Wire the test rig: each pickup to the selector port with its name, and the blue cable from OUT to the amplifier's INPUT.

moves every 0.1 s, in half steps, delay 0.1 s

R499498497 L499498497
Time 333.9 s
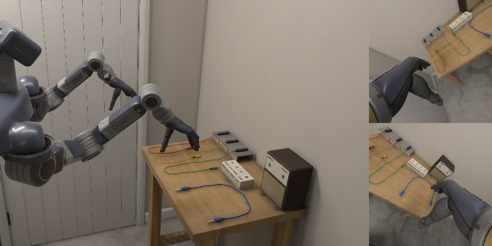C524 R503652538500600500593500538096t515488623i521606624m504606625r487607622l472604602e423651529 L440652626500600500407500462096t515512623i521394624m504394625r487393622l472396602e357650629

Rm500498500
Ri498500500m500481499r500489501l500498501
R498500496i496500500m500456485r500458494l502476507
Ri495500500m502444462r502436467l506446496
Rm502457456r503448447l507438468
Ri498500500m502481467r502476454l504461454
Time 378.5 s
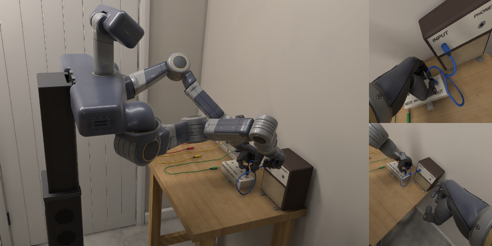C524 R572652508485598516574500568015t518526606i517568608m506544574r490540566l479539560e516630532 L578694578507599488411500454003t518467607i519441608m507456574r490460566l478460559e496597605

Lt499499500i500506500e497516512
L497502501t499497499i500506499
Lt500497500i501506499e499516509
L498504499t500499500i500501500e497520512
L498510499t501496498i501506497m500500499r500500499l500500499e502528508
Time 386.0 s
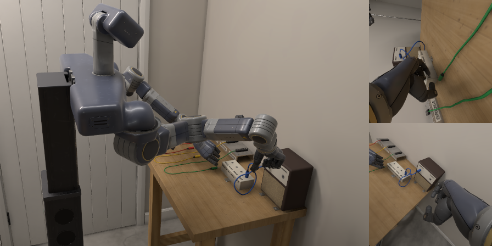C524 R572652509486598515574500568015t518526606i517568608m506544574r490540566l479539560e516630532 L547706609564572526462500593012t517472606i517434608m506456574r490460566l478461560e445625642

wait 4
L501498496
hold
hold
hold
L498508499
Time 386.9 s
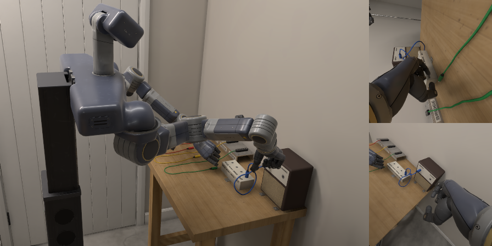C524 R572652509486598515574500568015t518526606i517568608m506544574r490540566l479539560e516630532 L547706608564572526462500593012t517472606i517434608m506456574r490460566l478461560e446625642

L498518499
L498528499
L498532499
L498528499
L499522497
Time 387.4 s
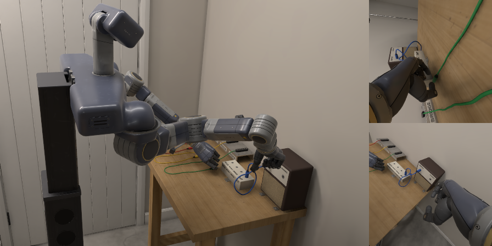C524 R572652509486598515574500568015t518526606i517568608m506544574r490540566l479539560e516630532 L547713609564572526462500593012t517472606i517434608m506456574r490460566l478461560e445632641

L499516497
L499508497
L498506499
hold
Lt501500501
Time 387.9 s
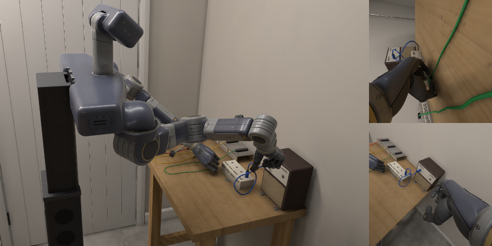C524 R572652508486598516574500568015t518526606i517568608m506544574r490540566l479539560e516630532 L547715609565572526462500593012t517472606i517434607m506456574r490460566l478461560e445634641

hold
Lt501497501i500504501
Lt501496501
Li501505500
Lt501497500i501505500
Lt501498500i501505500
Lt501498500i501505500
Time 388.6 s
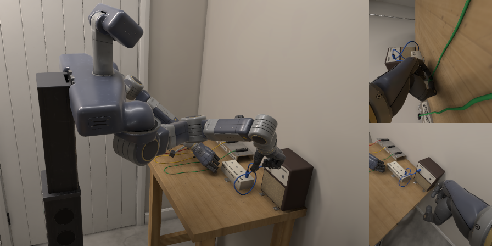C524 R572652508486598516574500568015t518526606i517568608m506544574r490540566l479539560e516630532 L547715608565572526462501593007t517468606i518437608m506456574r490460566l478461560e445634641

Lt501503500i501505500
Li501505500
Li500505500
Lt500501500i500501500
Lt500497499i500502499m500500499r500500499l501500499
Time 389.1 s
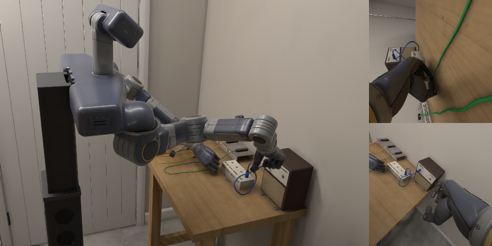C524 R572652508486598516574500568015t518526606i517568608m506544574r490540566l479539560e516630532 L547715608565572526462501593007t517470606i518440608m506456574r490460566l478461560e445634641

Lt501494499i501504498m500500497r500500497l501499497
Lt501494498i501506497
Lt501495498i501506498m500500497r500500497
Lt501496499m500500497r500500497l501500498
Lm500500497l501500498
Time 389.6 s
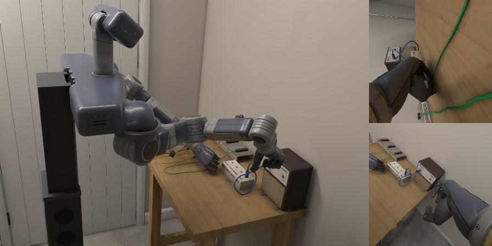C524 R572652509486598516574500568015t518526606i517568608m506544574r490540566l479539560e516630532 L547716608564572526462500593002t517466605i519442606m507456570r490460562l479460556e445634641

Li501505499m500500497r500500497l500500498
L497504501t501494498i501507498m500500497r500500497l500500498
L497496501499498502500t502486493i503514493m500500497r500499498l500499498
L500484500493496503500t503479487i504520487m500500497r500499498
L502464497488490504500t503480488i504519487m500500497l500499498
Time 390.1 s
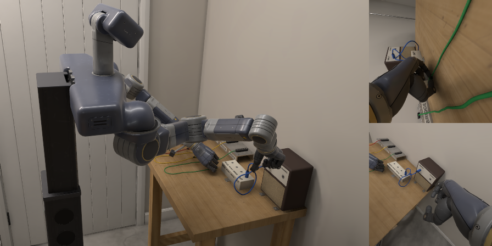C524 R572652509485598515574500568015t518526606i517568608m506544574r490540566l479539560e516630532 L547713609563574525460503591001t517465606i519443607m507456565r490459558l479459553e446632641

L504448493482486505500t502482490i503517490m500500497r500499498l500499498
L509440489478482507500t501487493i502513493m500500497r500499497
L515436488475480510500t501489494i501511494m500499498l500499498
L517438485473480511500t502489494i501511493r499499499
L519440486475478510500m500499500r499498500
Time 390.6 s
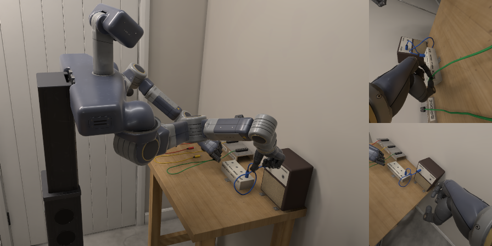C524 R572652509486598515574500568015t518526606i517568608m506544574r490540566l479539560e516630532 L550698606552584518443518580001t517466606i519443608m507455562r490458556l478458550e450617642

L519442486473478508500
L516442487473480508500
L517444485473480508500
L517450485475478510500
L519462486475478510500
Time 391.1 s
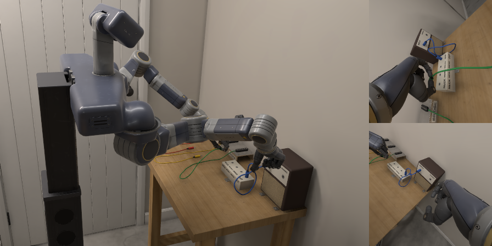C524 R572652509486598515574500568015t518526606i517568608m506544574r490540566l479539560e516630532 L555684602542590506428530562001t517465606i522444608m507455562r490457556l478458550e455603640

L518474488473480508500
L518486488473480508500
L516492487473478511500
L516496487473478511500
L517496489473478508500
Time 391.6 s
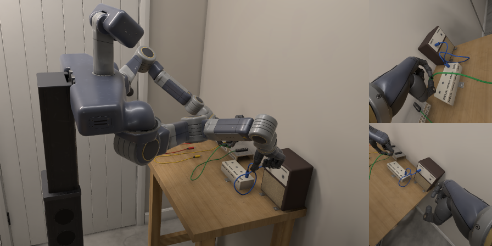C524 R572652509486598515574500568015t518526606i517568608m506544574r490540566l479539560e516630532 L560681599533594490414535537001t517465606i522444608m507455562r490457556l478458550e460599637

L516496487473478508500
L516496487475480510500
L515496488475480510500t503489495l500500501
L516496487475478510500
L516500487475478510500
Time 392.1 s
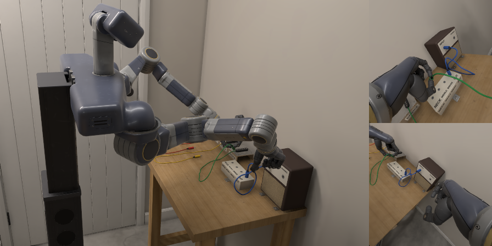C524 R572652509486598515574500568015t518526606i517568608m506544574r490540566l479539560e516630532 L565680595529591470406532507001t518465606i522444608m507455562r490457556l478458551e464600635

L516504487473480508500
L515510488473480508500
L514516485475478510500
L516520487475478510500
L516524487473478511500
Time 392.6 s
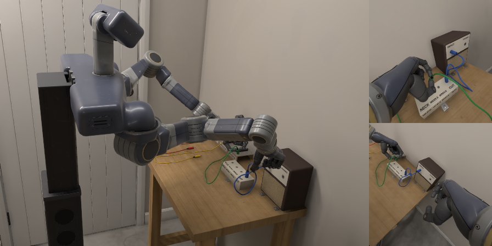C524 R572652509486598515574500568015t518526606i517568608m506544574r490540566l479539560e516630532 L569683591528585455404523483001t518465606i522444608m507455562r490457556l478458551e468606634

L514526485473480508500
L513526487473480508500t503489495i499511492
L514526490475478510500
L512528489477480509500
L508528488480484508500
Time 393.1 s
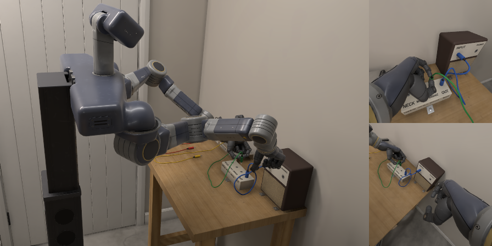C524 R572652509486598515574500568015t518526606i517568608m506544574r490540566l479539560e516630532 L574691588531574440408507461001t519466607i521444608m507455562r490457556l478458551e472616633

L506524492484488506500
L502518497491492503500
L499512497494496501500
hold
L497500498
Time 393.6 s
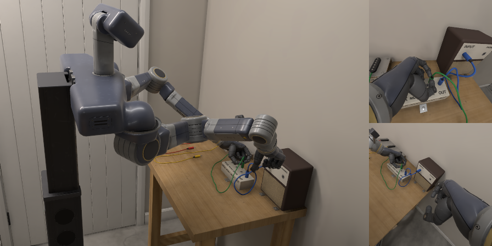C524 R572652509486598515574500568015t518526606i517568608m506544574r490540566l479539560e516630532 L575695587533569436411500454001t519466607i521444608m507455562r490457556l478458551e472621633

hold
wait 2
L498500499
L497502501
L499506502
L498508503499500497500
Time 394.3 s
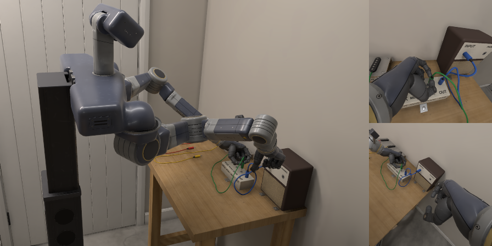C524 R572652509486598516574500568015t518526606i517568608m506544574r490540566l479539560e516630532 L575696587533569436411500454001t519466607i521444608m507455562r490457556l478458551e472622633

L497508501
L497508501
L499508502
L498510499
L498510496
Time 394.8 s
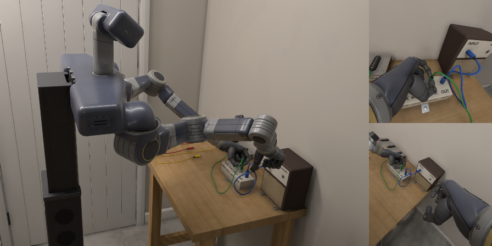C524 R572652509486598516574500568015t518526606i517568608m506544574r490540566l479539560e516630532 L575699588534569436411501454002t520466607i521444607m507455562r490457556l478458551e471625633

L497512498t502487493i500511493
L497512498t502484491i501513492
L498512499t501482490i501515490
Lt501480488i501518488
Lt500478486i504519486
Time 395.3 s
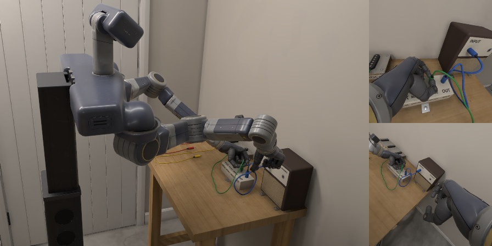C524 R572652509486598515574500568015t518526606i517568608m506544574r490540566l479539560e516630532 L575700588534569436411501454001t523465607i519444607m507455562r490457556l478458551e472627632

Lt500476484i505520485
hold
Lt499480487i504518487
L496502495t500491495i502509495
L496498495t500501500i500499500
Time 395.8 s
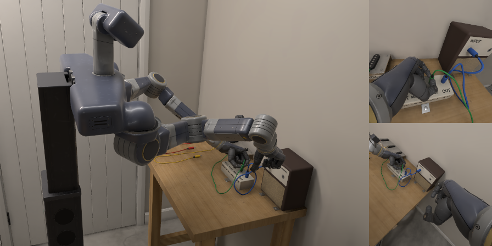C524 R572652509486598515574500568015t518526606i517568608m506544574r490540566l479539560e516630532 L575701588534569436411501454001t523465607i519444608m507455562r490457556l478458551e472627632

L496494495503500502500t500502500i500498500
L496488495508500506500t500504501i499497500
L499484494518500509500t500505500i499496500e527452489
Re500502500 L498484492527500513500t500503500i499496500m500500501e543428475
L498484492531500515500t498501499m500501505r500500503l500500503e554414461
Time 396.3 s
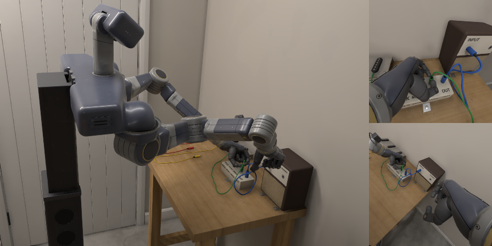C524 R572652509486598515574500568015t518526606i517568608m506544574r490540566l479539560e516630532 L574698588529579445411501454008t523470607i518439608m507455562r490457556l478458551e476617630

L500484493532500516500t496499500i500498500m500501506r500502506l501502505e554414451
L499486494532498516500m500500506r501504505l501502506e551424445
L499488494532500516500t497500500m500500506r500502505l501501503e542440447
L498490496532500516500m500500506r500500502l500500502e536462452
L498496496531500518500r500499503l500500502e531482460
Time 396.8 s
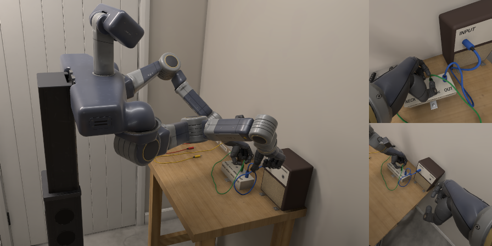C524 R572652508486598516574500568015t518526606i517568608m506544574r490540566l479539560e516630532 L574696588515595472411501454008t518469607i518437608m507456572r490459563l478460557e488599618

L498498496528500516500r500500502e522500474
L498498496521500512500r500500502e514510485
L497498498513500506500r500501501
Ll501501501
hold
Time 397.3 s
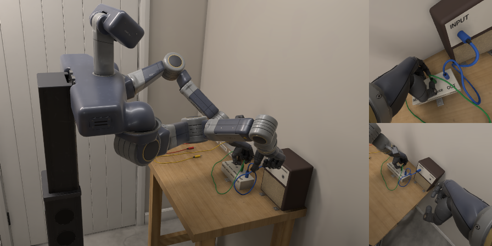C524 R572652508486598516574500568015t518526606i517568608m506544574r490540566l479539560e516630532 L574696588506599488411500454008t518470607i518437608m507456574r490460566l479461559e491599614

hold
hold
L498500499
hold
L497500501
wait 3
L498500499t499495500i500505500e498512506
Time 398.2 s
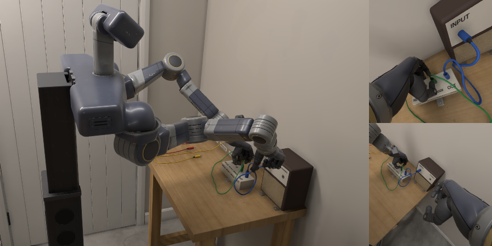C524 R572652508486598516574500568015t518526606i517568608m506544574r490540566l479539560e516630532 L574696588507599488411500454008t518470607i518437608m507456574r490460566l479461559e491599614

Le499520509
L502502501i501505500e498524511
L501504503i501505500e499524509
L501504503i501505500e498518506
Lt500499500i500505500e498518506
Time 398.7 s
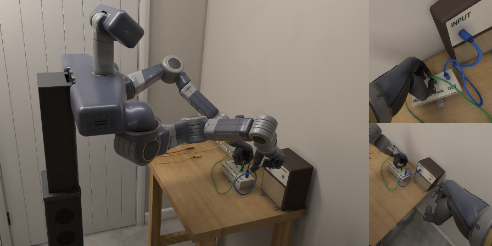C524 R572652509486598516574500568015t518526606i517568608m506544574r490540566l479539560e516631532 L575697589506599488411500454000t517465607i519445608m507456574r490460566l479461559e490604617

L498500499t500498500i500505500
L498500499t501499498i500503498e498518506
L498504499t502492495i502508495m500500498r500499498l500500498
L497508498t502486492i503513491m500500497r500500497
L496514499t502485492i503514491l501500497
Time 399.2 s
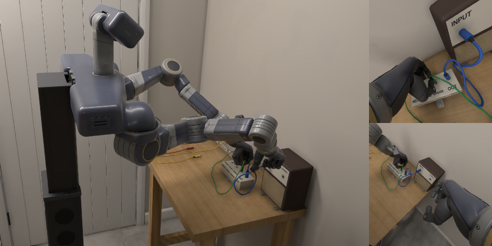C524 R572652508486598516574500568015t518526606i517568608m506544574r490540566l479539560e516630532 L575697589507599488411500454000t518464606i520447608m507456572r490460564l479461558e489607618

L494522498m500500497r500500497
L491530499m500500497r500500497l501499497
L491536499i503514492m500500497e501530503
L489544498m500500497r500500497l500500498e498544506
L492544497t502486494m500500497l500500498e501540503
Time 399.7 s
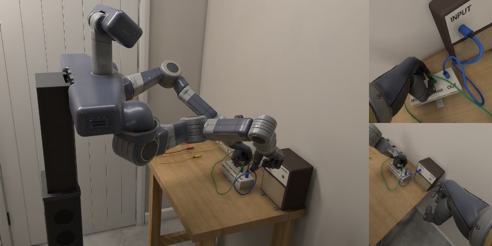C524 R571652508486598516574500568015t518526606i517568608m506544574r490540566l479539560e516631532 L574699589508599488411502454000t518464604i519448606m507456568r490460560l479460554e488611620

L491546496e504530498
L492548494m500500497r500499498l500499498e505530496
L492548494e505530496
Le506526494
Li502513495m500499498r500499499l500499499
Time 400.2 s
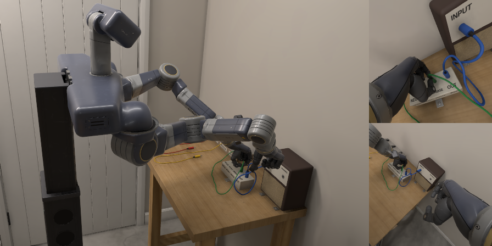C524 R571652508486598516574500568015t518526606i517568608m506544574r490540566l479539560e516631532 L574700589509599488411503454000t518464603i519447605m507456564r490459558l479459552e488613620

hold
L492546494
L493538496r499499499
L494528494
L496514495
L499498494e507492493
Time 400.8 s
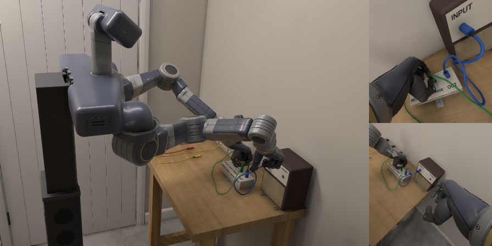C524 R572652508486598516574500568015t518526606i517568608m506544574r490540566l479539560e516631532 L574699589508599488411501454000t518464604i520447606m507455562r490458556l478459551e488612620

L499490494
L499486494
L499486494
Lt502485492i503514491r500499499
Li503514490
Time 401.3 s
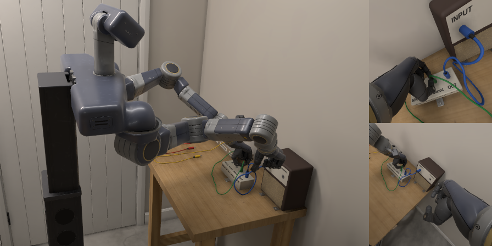C524 R572652509485598515574500568015t518526606i517568608m506544574r490540566l479539560e516630532 L574698589506599488411500454000t517463607i519448609m507455562r490458556l478459551e488610620

Lt502485491i503515489
L497498498500500500500
hold
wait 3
L499494497t502489493i503510491m500501502r500500501l500500501
L499490497t501498497i500499496m499502507r500503503l501501504
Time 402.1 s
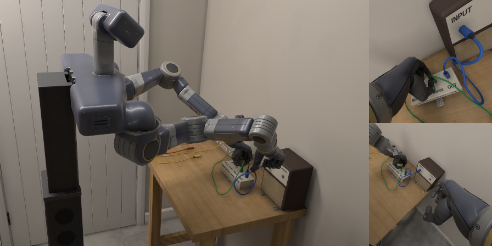C524 R572652509486598516574500568015t518526606i517568608m506544574r490540566l479539560e516630532 L574698589506599488411499454000t517463607i519448609m507455563r490457556l478459551e488610620

Lt501507500i499489498m500503508r500502506l501502507
Lt501510502i499487499m500501506r500502508
Lt500511503i498488501m500500503
Lt499505500i499495501m500499504r500500504l500500502
hold
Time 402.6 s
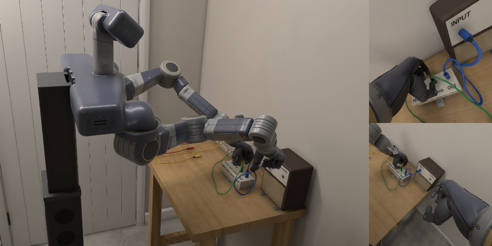C524 R572652508486598516574500568015t518526606i517568608m506544574r490540566l479539560e516630532 L574697589506599488411500454013t517473608i517434608m507457571r490460565l479461558e488610620

L498500499t500499498l500500501
hold
L497496501
L494496506
L491496511
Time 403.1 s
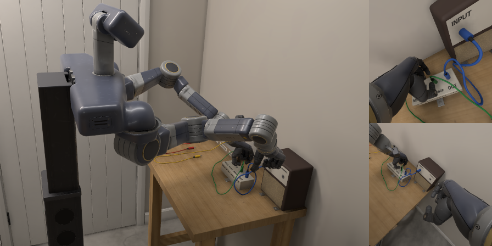C524 R572652508486598516574500568015t518526606i517568608m506544574r490540566l479539560e516630532 L574697590506599488411500454012t517472606i517434608m507457574r490460566l478461559e487610621

L487494520495500497500
L482492531492500494500
L476488537488502492500e461496534
L474486536488508490500e451492537
L472490532497514491500
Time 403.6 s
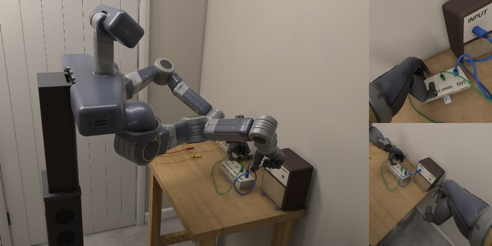C524 R572652509485598516574500568015t518526606i517568608m506544574r490540566l479539560e516630532 L569694597511597480410501456012t517472606i517434608m507457574r490460566l478461559e478608629

L471494526506520492500
L471496522514524493500
L470498521520526492500
L469498518522528493500
L469498518522528493500
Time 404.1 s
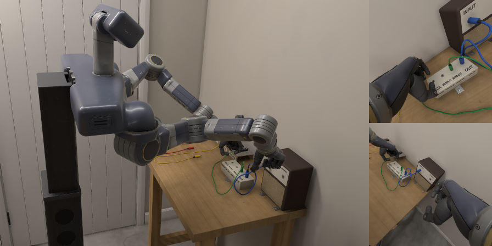C524 R572652509486598516574500568015t518526606i517568608m506544574r490540566l479539560e516630532 L562693605515598490403513479012t517472606i517434608m507457574r490460566l478461559e468607635

L471498519522528493500
L468502520522528493500
L468502520522528493500
L471502519522526493500
L471500519522526493500
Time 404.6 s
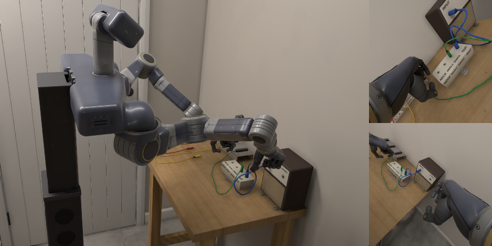C524 R572652509486598516574500568015t518526606i517568608m506544574r490540566l479539560e516630532 L553694612523597507403522511012t517472606i517434608m507457574r490460566l478461559e458607639

L468500520522528493500
L468502520522528493500
L470504521520526494500
L468504520522528495500
L468502520523528494500
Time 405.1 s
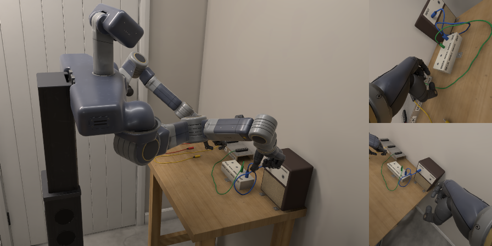C524 R572652509486598515574500568015t518526606i517568608m506544574r490540566l479539560e516630532 L546694618531593519410522539012t517472606i517434608m507457574r490460566l478461559e448607642

L470502521522528493500
L470502521522528493500
L470506521522526493500
L468510520522526493500
L470510521522528493500
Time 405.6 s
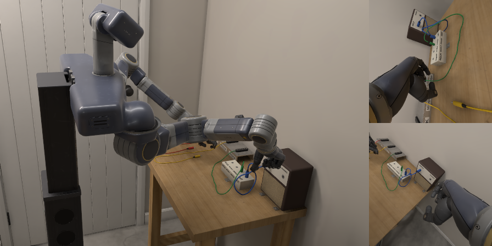C524 R572652509486598515574500568015t518526606i517568608m506544574r490540566l479539560e516630532 L538696624544585528426517565012t517472606i517434608m507457574r490460566l478461559e436610644

L470512521520528494500
L470514521520528494500
L470514521522526493500
L470514521522526493500
L472516517519524493500
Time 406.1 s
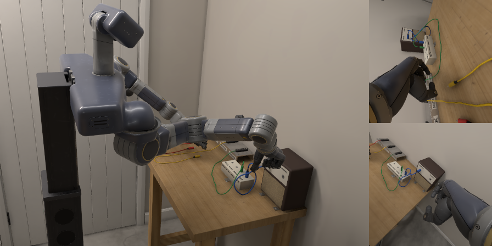C524 R572652509486598515574500568015t518526606i517568608m506544574r490540566l479539560e516630532 L531699631557576531446506584012t517472606i517434608m507457574r490460566l478461559e427615644

L478522515515518495500
L486528510511512498500
L492526504504506501500
L497518498
L499510497500500500500
